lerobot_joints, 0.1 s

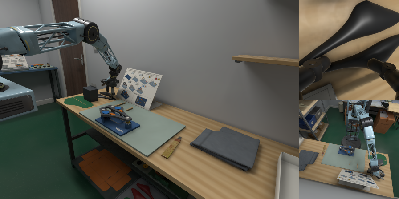R joints -8 73 14 58 10 44 -60, 910 320 35, 3 36 -93, 41 84 34, 66, tips 0 -45 171, 30 124 157, 0 44 174, -30 125 157. Torso joints 583. Base. Camera -36 -726 514, 79 50 -36, 55 -84 4
{"j1.pos": -7.9, "j2.pos": 72.9, "j3.pos": 14.3, "j4.pos": 57.5, "j5.pos": 9.7, "j6.pos": 44.4, "j7.pos": -60.4, "grip.pos": 43, "thumb_x.pos": 0.0, "thumb_y.pos": -45.2, "thumb_z.pos": 171.3, "index_x.pos": 30.3, "index_y.pos": 124.5, "index_z.pos": 157.0, "middle_x.pos": 0.0, "middle_y.pos": 44.0, "middle_z.pos": 173.8, "ring_x.pos": -30.3, "ring_y.pos": 124.9, "ring_z.pos": 156.6, "t1.pos": 582.7, "forward.pos": 0.0, "left.pos": 0.0, "turn_left.pos": 0.0}

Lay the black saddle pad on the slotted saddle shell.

{"j1.pos": -6.7, "j2.pos": 70.8, "j3.pos": 15.3, "j4.pos": 63.2, "j5.pos": 11.2, "j6.pos": 42.7, "j7.pos": -58.9, "grip.pos": 44, "thumb_x.pos": 0.0, "thumb_y.pos": -46.1, "thumb_z.pos": 171.6, "index_x.pos": 30.3, "index_y.pos": 124.5, "index_z.pos": 156.9, "middle_x.pos": 0.0, "middle_y.pos": 43.3, "middle_z.pos": 173.7, "ring_x.pos": -30.3, "ring_y.pos": 124.3, "ring_z.pos": 156.4, "t1.pos": 582.7, "forward.pos": 0.2, "left.pos": 0.0, "turn_left.pos": 0.0}
